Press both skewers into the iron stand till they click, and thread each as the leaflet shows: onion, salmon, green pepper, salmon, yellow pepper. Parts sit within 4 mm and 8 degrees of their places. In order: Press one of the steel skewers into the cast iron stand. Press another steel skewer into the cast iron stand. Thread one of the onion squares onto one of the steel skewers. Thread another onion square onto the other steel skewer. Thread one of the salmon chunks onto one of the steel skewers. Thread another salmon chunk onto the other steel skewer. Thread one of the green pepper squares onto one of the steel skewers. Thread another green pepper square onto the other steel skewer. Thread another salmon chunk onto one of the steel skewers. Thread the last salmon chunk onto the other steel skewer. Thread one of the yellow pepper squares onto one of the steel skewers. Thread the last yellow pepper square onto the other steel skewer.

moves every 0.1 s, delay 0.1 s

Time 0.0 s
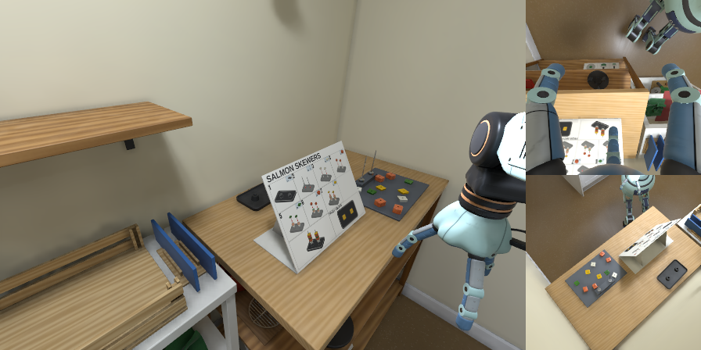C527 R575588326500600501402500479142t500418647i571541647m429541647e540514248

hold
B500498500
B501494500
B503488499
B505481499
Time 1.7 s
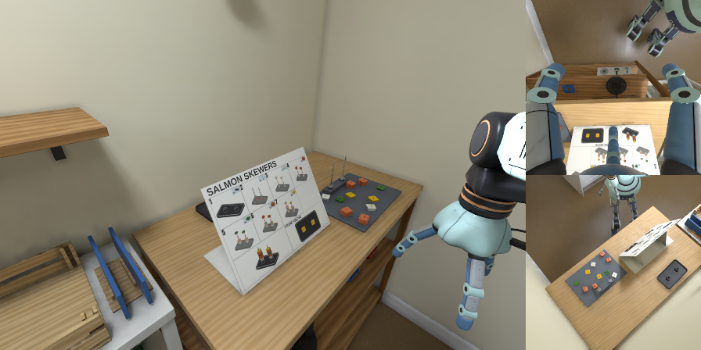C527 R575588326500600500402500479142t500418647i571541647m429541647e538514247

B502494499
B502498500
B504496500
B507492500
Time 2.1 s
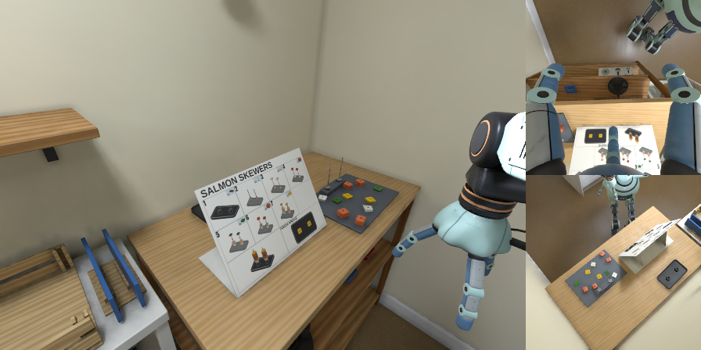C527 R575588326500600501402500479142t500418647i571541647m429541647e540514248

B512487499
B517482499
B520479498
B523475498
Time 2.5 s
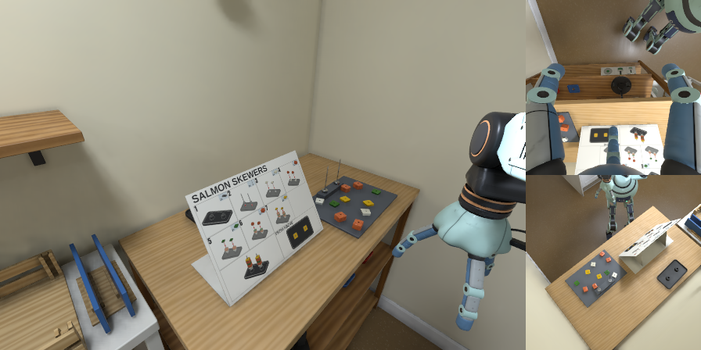C527 R575588326500600501402500479142t500418647i571541647m429541647e539514246

B526472498
B529470498
B532467498
B533465497
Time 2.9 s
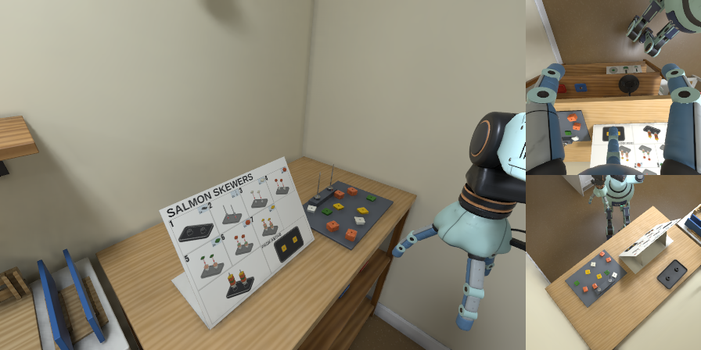C527 R575588326500600501402500479142t500418647i571541647m429541647e538514245

B535464497
B536463497
B536462498
B536462498
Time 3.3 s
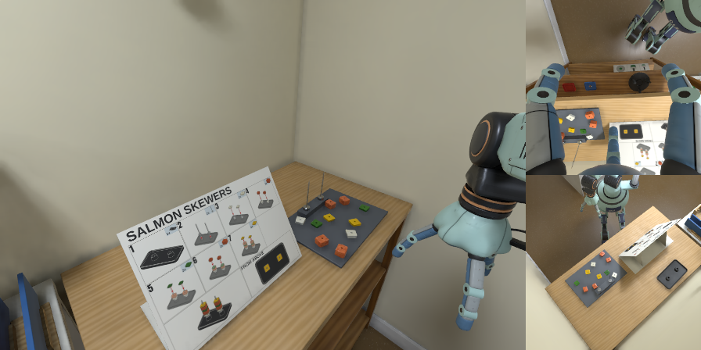C527 R575588326500600501402500479142t500418647i571541647m429541647e538514245

B535463497
B534464497
B533466497
B530468498
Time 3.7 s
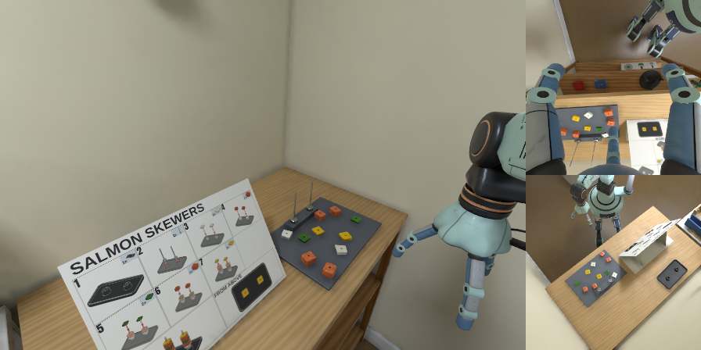C527 R575588326500600501402500479142t500418647i571541647m429541647e538514245

B528470498
B525474498
B522477498
B519480499
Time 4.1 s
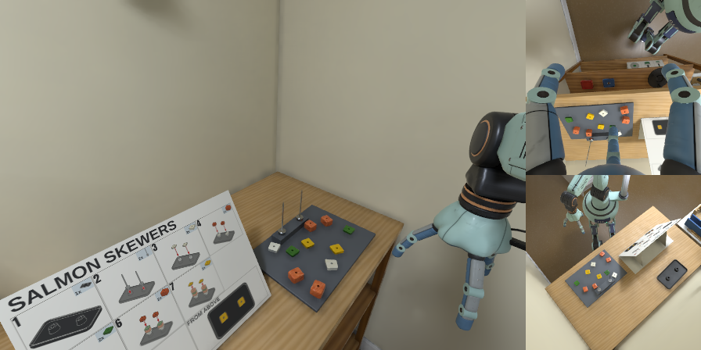C527 R575588326500600500402500479142t500418647i571541647m429541647e539514246

B515485499
B511489499
B507493499
hold
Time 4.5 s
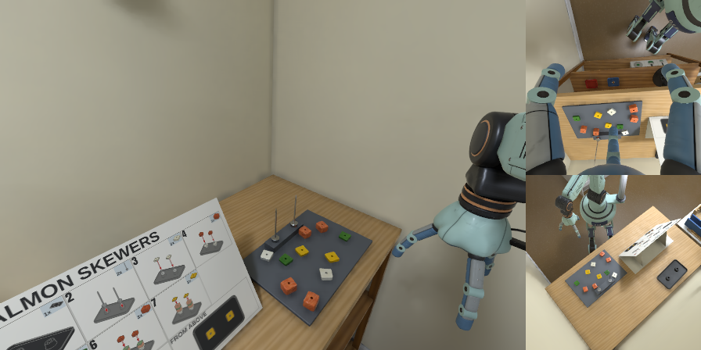C527 R575588326500600500402500479142t500418647i571541647m429541647e539514247

hold
hold
hold
hold
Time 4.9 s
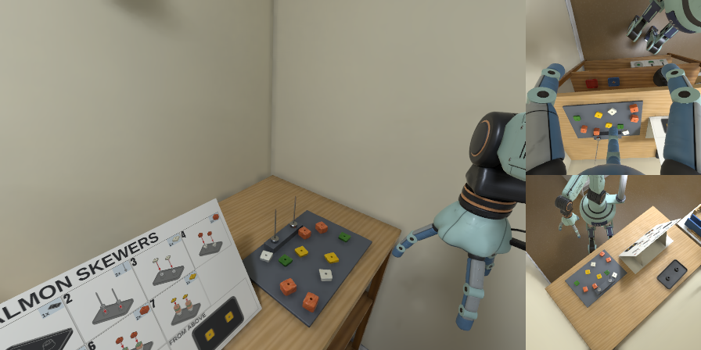C527 R575588326500600501402500479142t500418647i571541647m429541647e540514248

hold
hold
R500501500e501496500
Re501493501
Re502491501
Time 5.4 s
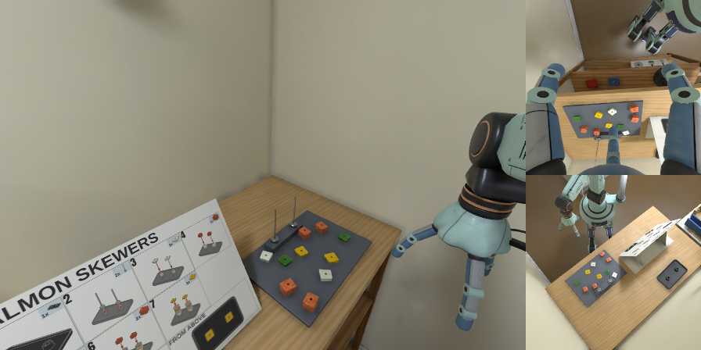C527 R575589326500600501402500479142t500418647i571541647m429541647e540514248

Re502489501
Re502487501
Re502485502
Re502484503
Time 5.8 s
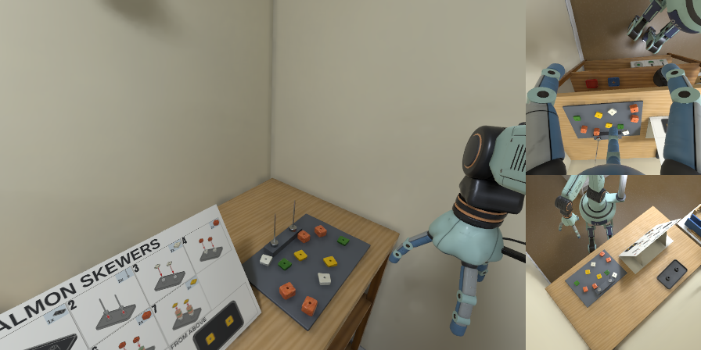C527 R575593327500600500402500479142t500418647i571541647m429541647e540514249

Re502482503
R500501499e503481504
Re503480505
Re503480506
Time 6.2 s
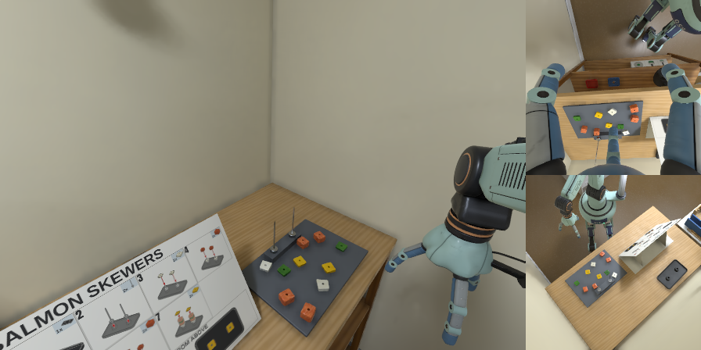C527 R575601328500600500402500479142t500418647i571541647m429541647e541514251

Re503479506
Re504479507
Re504479508
Re504479508
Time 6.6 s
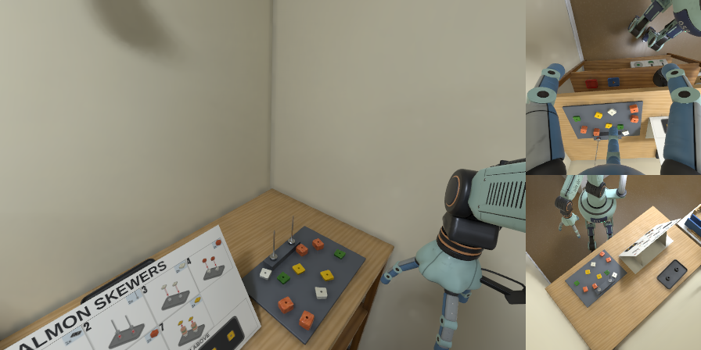C527 R575611328500600500402500479142t500418647i571541647m429541647e543514254

Re504479509
Re505478509
R500499499e505480509
R500499500e504482508
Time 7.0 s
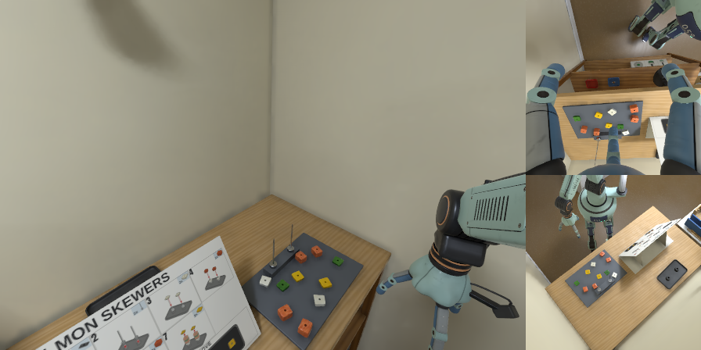C527 R575620329500600501402500479142t500418647i571541647m429541647e545515259

Re504487507
Re503490506
R500499499e502492504
R499498500e501495502
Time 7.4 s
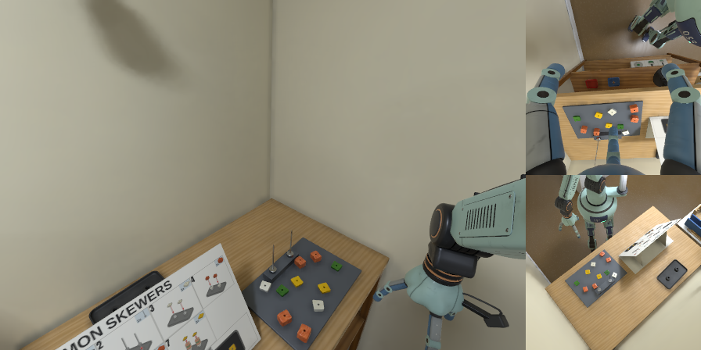C527 R575626329500600500402500479142t500418647i571541647m429541647e547515263

Re500498501
R500500500
hold
hold
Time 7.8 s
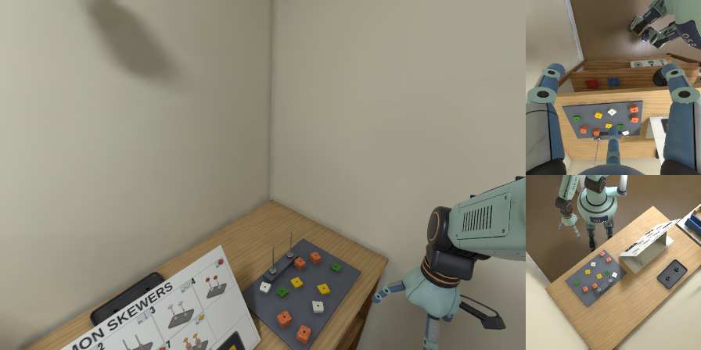C527 R574628329500600500402500479142t500418647i571541647m429541647e547515264

hold
R491500509t500502500i498499500m502499500
R482500519501499500500t500512500i490494500m510494500
R474501528502499499500i490494500m510494500
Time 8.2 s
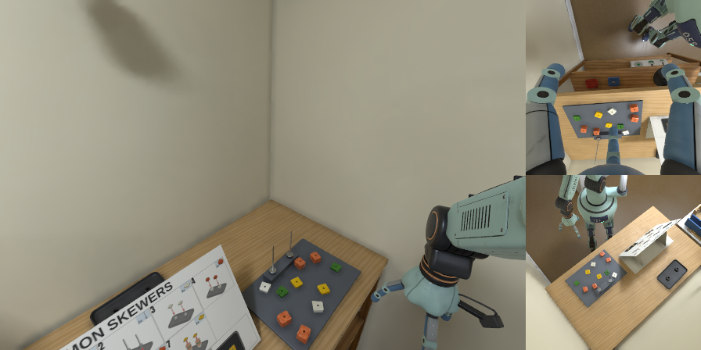C527 R573628331500600501402500479142t500419647i570541647m430540647e547515265

R468502534503499499500t500510499i491495499m509495499
R465502536504498500500t500507499i491495499m509495499
R464502537504498500500t500506500i490495500m510495500
R464502537504499500500t500505500i489494500m511494500
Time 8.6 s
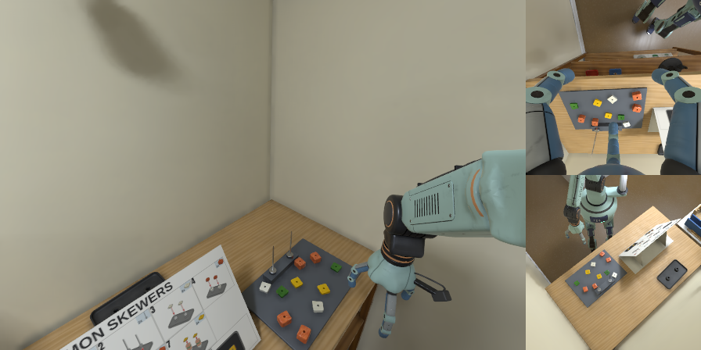C527 R560628345502600504403503477117t500433646i558533647m443533647e546516272

R464502538504499500500t500506500i489494500m511494500
R464502537504498500500t500507500i490494500m510494500
R464503537504498500500t500508500i490494500m510494500
R465503537504499500500t500509500i490494500m510494500
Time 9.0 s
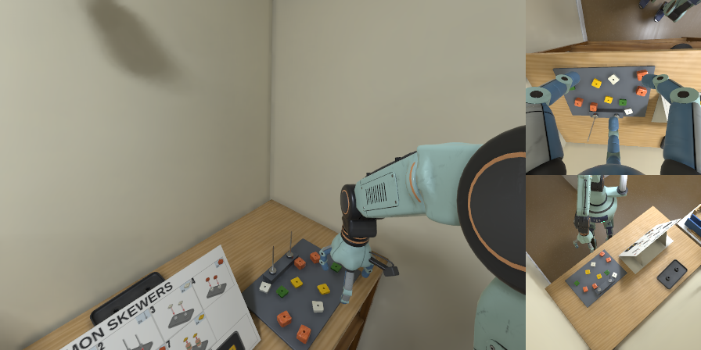C527 R544629361503600509403505475093t500440646i545526646m455526647e542520282

R465502537504499500500t500509500i490494500m510494500
R464502537504498499500t500509500i490494500m510494500
R464502537504498499500t500511500i490494500m510494500
R464503537504499500500t500512500i490494500m510494500
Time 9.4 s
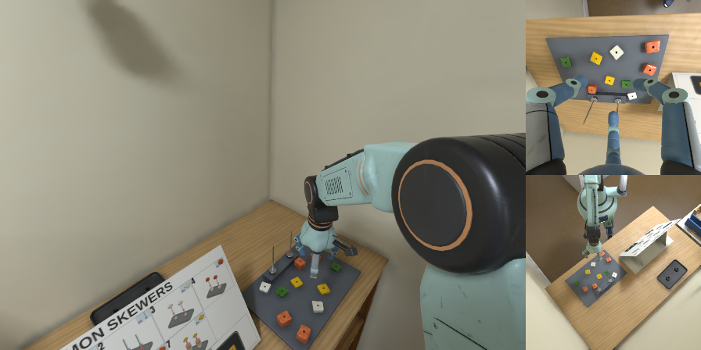C527 R528630377504599514404508473067t500451646i533519647m467519647e537526294

R465503537504499500500t500512500i490494500m510494500
R465503538504498500500t500512500i496497500m504497500
R466502536504498499500t500512500i495497500m505497500
R472502529504499499500t500512500
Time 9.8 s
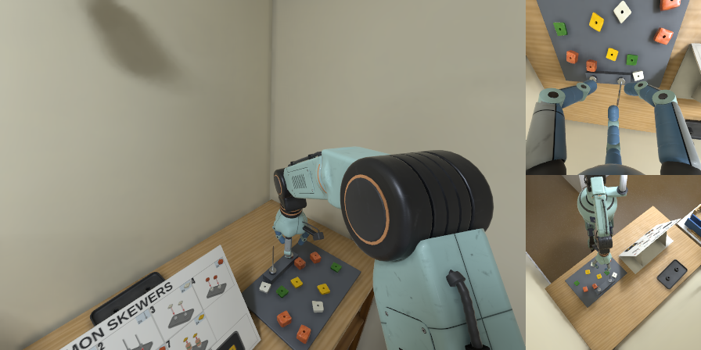C527 R513632394505598518405510472041t500466647i522513647m478513647e529535305

R480501521503499500500t500506498i489494496m511494496
R490500511t500504500i498499500m502499500
Rt500507498i490495496m510495496
Rt500516493i483490490m517490490
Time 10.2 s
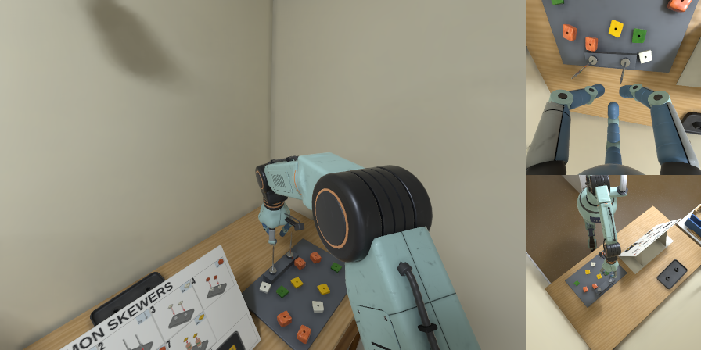C527 R503632403505598522405512471023t500477646i515509645m485509645e525542311

Rt500499501i504502501m496502501
R500502500t500494503
R499512499
R498523498
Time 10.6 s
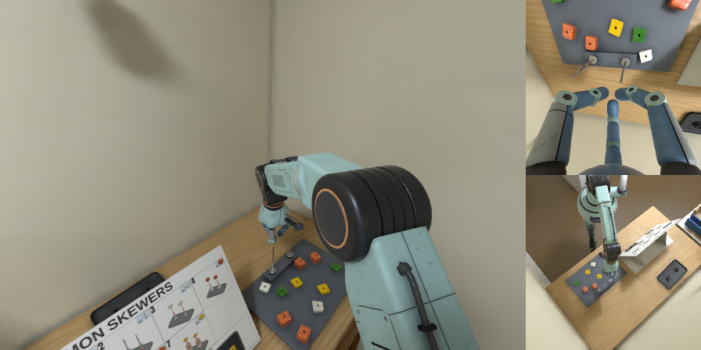C527 R503632403505597522405511471017t500481645i514507644m486507644e524542311

R498534498
R499540499
R500542500
R500542500
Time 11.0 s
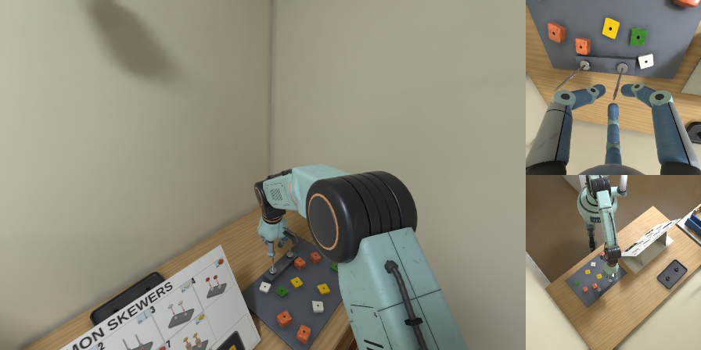C527 R503646403505597522405511471027t500478647i519511646m481511646e523546315

R500536500
R500529499
R500516499
hold
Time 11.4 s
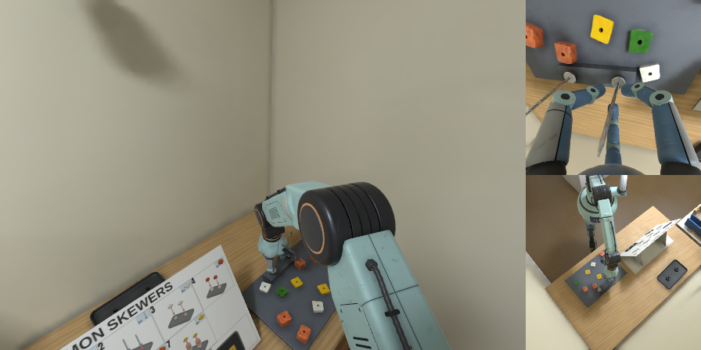C527 R503662402505597522405511471028t500478647i519511646m481511646e521553320

hold
hold
Rt500510500i491495501m509495501
Rt500513500i492496501m508496501
Rt500512500i491495500m509495500
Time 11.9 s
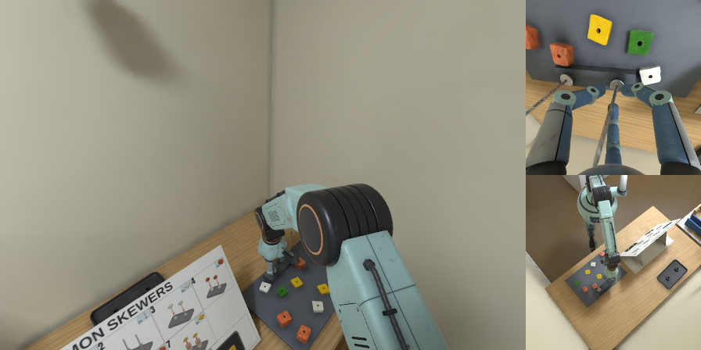C527 R503663402505597522405511471025t500480647i518510647m482510647e521554320

Ri491495498m509495498
hold
hold
Rt500502499i493496497m505498498
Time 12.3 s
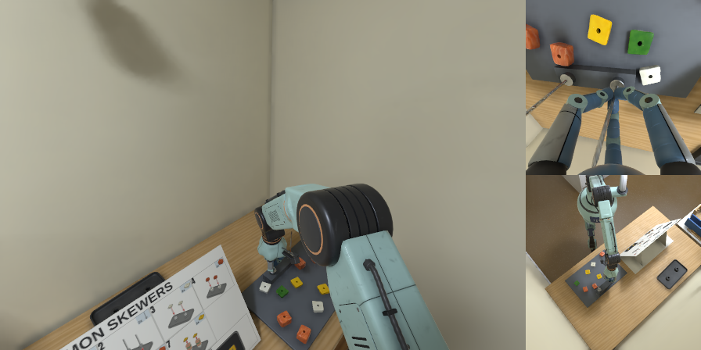C527 R503663402505597522405511471003t500491647i509505647m492504647e521553320

Ri490495495m507497496
Rt500504498i488494494m510496495
Rt500505497i487494492m511495494
Rt500506497i486493491m513495493
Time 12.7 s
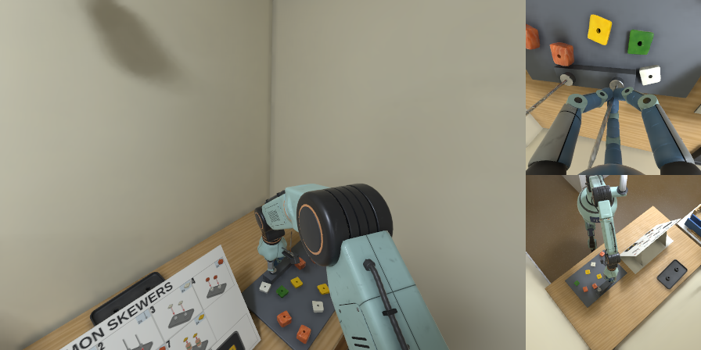C527 R503663402505597522405511471001t500491647i507504646m492504646e521553320

Rt500507496i485493490m515495491
R500498501
R500489501
R499479500
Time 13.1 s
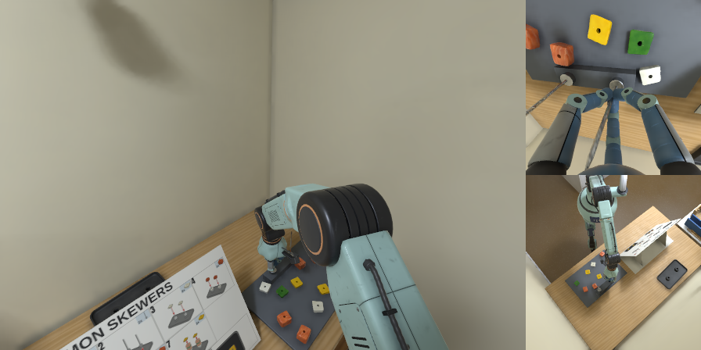C527 R503663403505597522405511471000t500491647i506503646m493504646e521553320

R495471500500499500500
R488466501500496500500
R476463504500493501500
R467463505500491501500
